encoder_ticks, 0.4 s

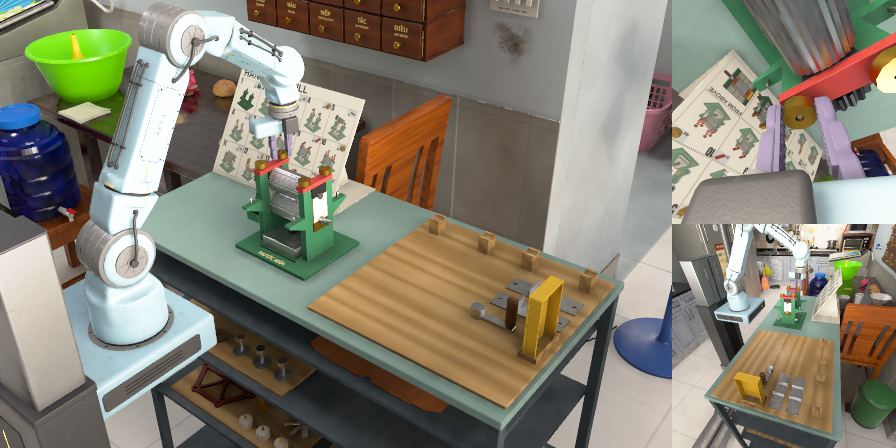R joints 6 22 11 103 -22 65 99, 537 16 212, 0 0 -100, -93 36 0, 25. Torso joints 544. Base. Camera -562 -1096 955, 64 57 -52, 65 -76 -3
2119,2303,2169,3214,1793,2787,3180,25,544,0,0,2048

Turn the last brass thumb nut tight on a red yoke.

2042,2290,2058,3232,1845,2774,3704,0,544,0,0,2048
